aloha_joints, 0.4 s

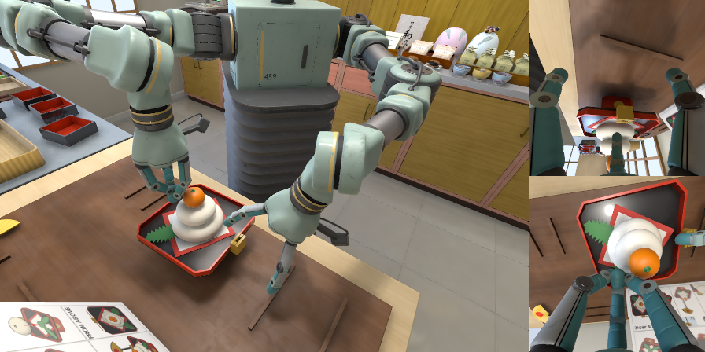R joints 112 60 -110 117 -113 101 -162, 431 -312 163, 2 1 -100, 100 9 2, 2, tips 0 -7 148, -1 7 146, 12 -5 136. L joints 87 -5 -93 53 -98 92 26, 530 -145 96, -20 -32 -93, 98 -7 -19, 142, tips 0 82 147, 71 -41 147, -71 -41 147. Torso joints 332. Base. Camera 825 -236 515, -75 20 -63, 22 97 5
[1.520, -0.093, -1.617, 0.924, -1.711, 1.599, 0.451, 1.00, 0.000, 0.082, 0.147, 0.071, -0.041, 0.147, -0.071, -0.041, 0.147, 1.952, 1.050, -1.917, 2.038, -1.969, 1.759, -2.830, 0.01, 0.000, -0.007, 0.148, -0.001, 0.007, 0.146, 0.012, -0.005, 0.136, 0.332, 0.000, 0.000, 0.000]

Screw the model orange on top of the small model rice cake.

[1.519, -0.094, -1.617, 0.922, -1.711, 1.599, 0.450, 1.00, 0.000, 0.082, 0.147, 0.071, -0.041, 0.147, -0.071, -0.041, 0.146, 1.960, 1.074, -1.923, 2.057, -1.974, 1.768, -2.840, 0.00, 0.000, -0.003, 0.146, 0.002, 0.001, 0.146, -0.002, 0.002, 0.146, 0.332, 0.000, 0.000, -0.001]
